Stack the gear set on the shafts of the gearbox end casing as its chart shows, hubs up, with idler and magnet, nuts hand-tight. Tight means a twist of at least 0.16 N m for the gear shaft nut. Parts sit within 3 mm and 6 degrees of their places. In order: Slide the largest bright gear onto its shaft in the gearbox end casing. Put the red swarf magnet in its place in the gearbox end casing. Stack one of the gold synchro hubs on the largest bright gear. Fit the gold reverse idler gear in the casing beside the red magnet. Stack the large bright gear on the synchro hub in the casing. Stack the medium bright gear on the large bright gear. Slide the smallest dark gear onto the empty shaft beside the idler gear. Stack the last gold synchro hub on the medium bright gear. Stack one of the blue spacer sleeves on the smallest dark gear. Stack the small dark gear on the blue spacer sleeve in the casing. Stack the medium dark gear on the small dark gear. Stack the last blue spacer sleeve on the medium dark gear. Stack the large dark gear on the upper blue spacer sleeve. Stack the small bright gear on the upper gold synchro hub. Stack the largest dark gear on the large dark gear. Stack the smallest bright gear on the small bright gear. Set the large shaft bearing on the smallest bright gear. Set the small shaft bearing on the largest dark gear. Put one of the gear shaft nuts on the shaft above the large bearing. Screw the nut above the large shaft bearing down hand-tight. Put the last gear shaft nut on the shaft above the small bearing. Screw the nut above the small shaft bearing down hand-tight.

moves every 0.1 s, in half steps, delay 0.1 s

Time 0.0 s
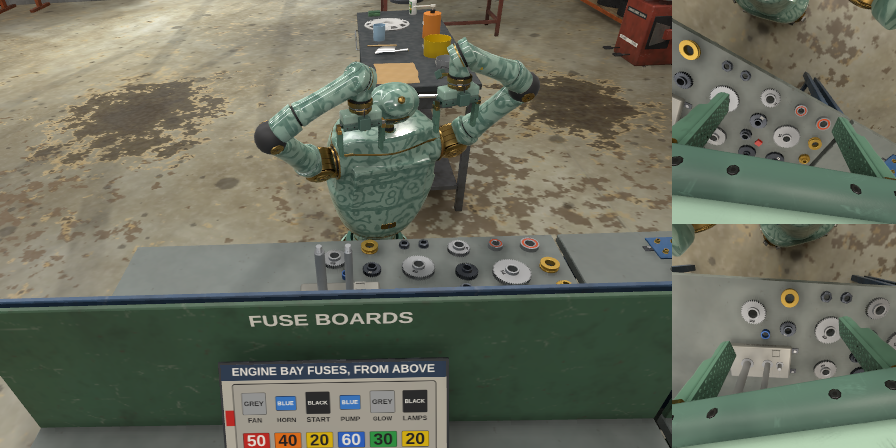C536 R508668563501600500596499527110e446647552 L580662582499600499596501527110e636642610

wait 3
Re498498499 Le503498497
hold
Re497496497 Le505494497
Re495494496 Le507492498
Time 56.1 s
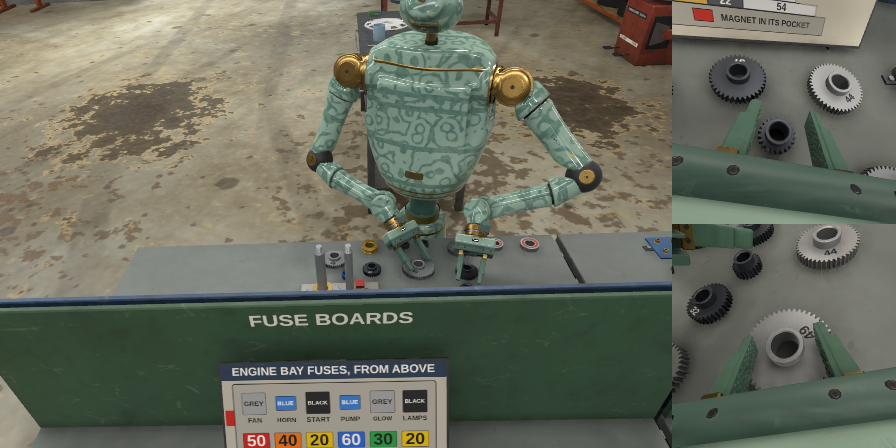C536 R549747526545558432417500445060e474699612 L581739497475557422405500531048e661679536

R500498500498500499460
R500500500500500500460
hold
R500496500
R499474502
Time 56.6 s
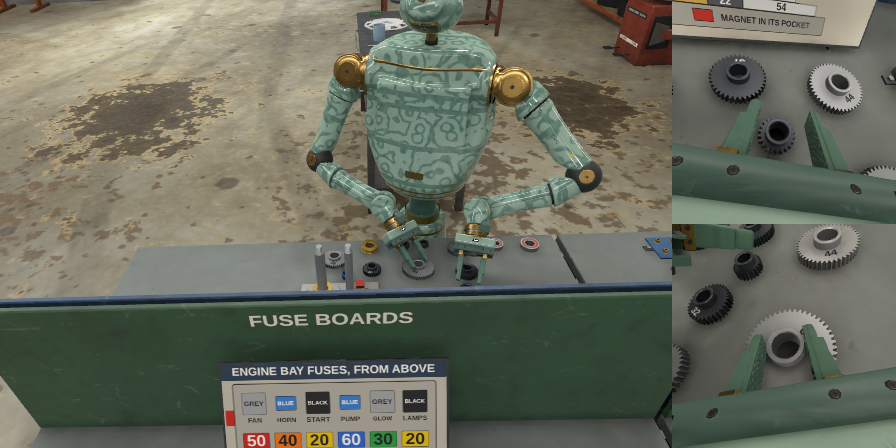C536 R549747526546557432417500444040e474699612 L581739497475557422405500531048e661679536

R496444499
R488416493498504499500
R472402487498508499500e474486497
R454404478498512499500
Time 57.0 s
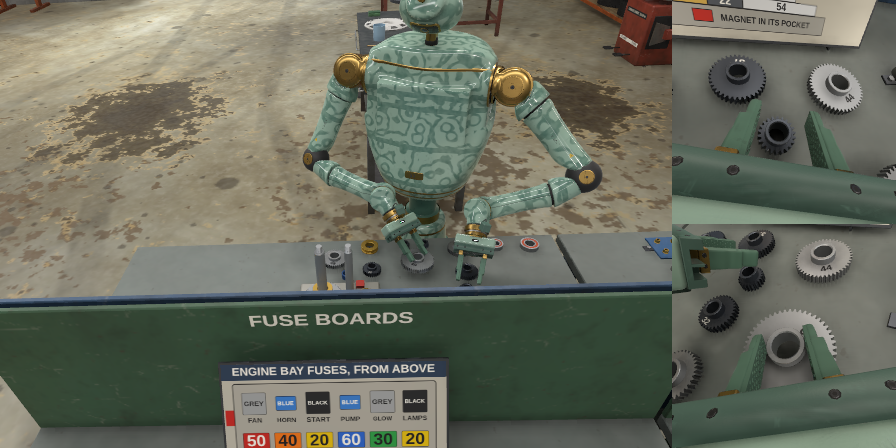C536 R547738526544558432416500446040e471697611 L581739497475557422405500531048e661679536

R440412472497516497500
R433416468497518497500
R431418467498520499500
R433418468497520500500
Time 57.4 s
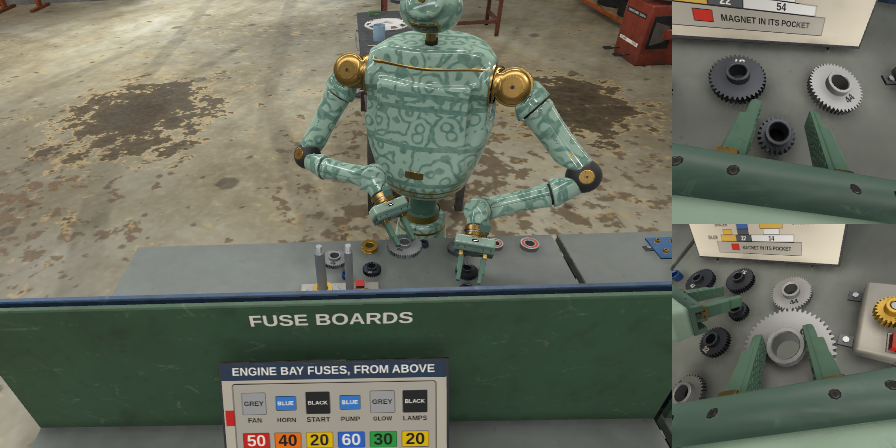C536 R535719521536558427410500456040e464693610 L581739497475557422405500531048e661679536

R433416468496520499500e477480487
R430416468497520497500e480480483
R430418468498520499500e477474478
R430418468497520500500e476470473
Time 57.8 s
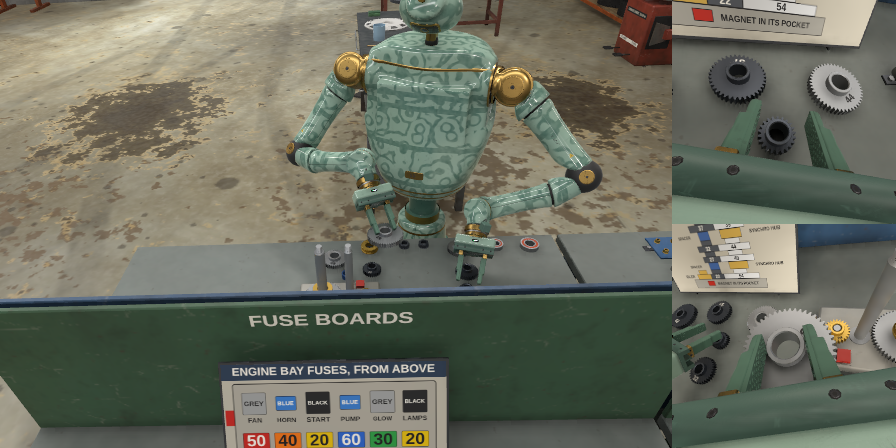C536 R519703514525558422405501470040e458688606 L581739497475557422405500531048e661679536

R429418467497520500500
R423426465497520500500
R416436464497522500500
R410454462497524500500
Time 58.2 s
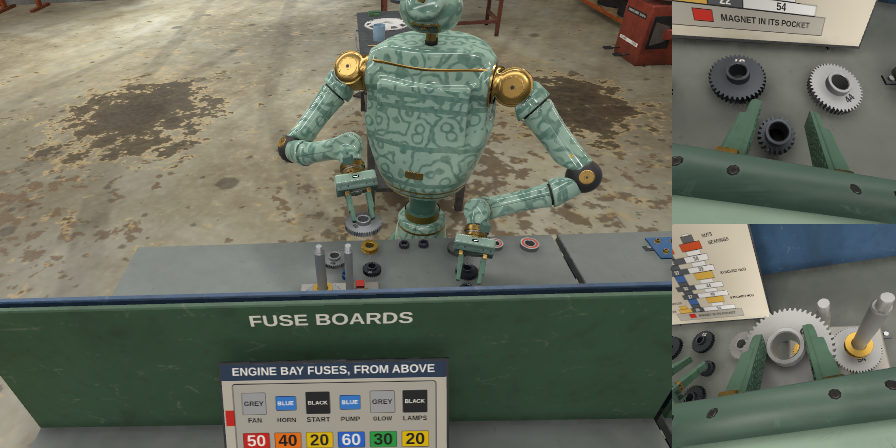C536 R503687506513558420401500485040e452681600 L581739497475557422405500531048e661679536

R407472459497526500500
R411494463497524500500e494494501
R422512469498520499500
R444520477500514500500
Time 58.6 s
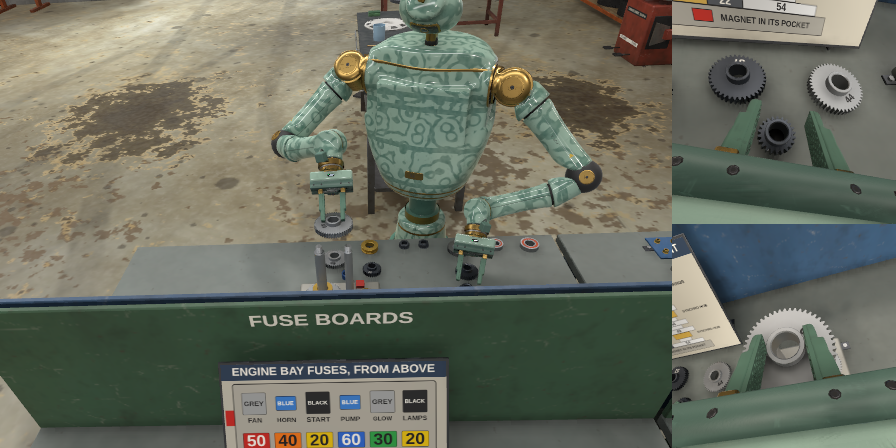C536 R483682498498558418400500503040e449676599 L581739497475557422405500531048e661679536

R465516486499510502500
R483506496
hold
hold
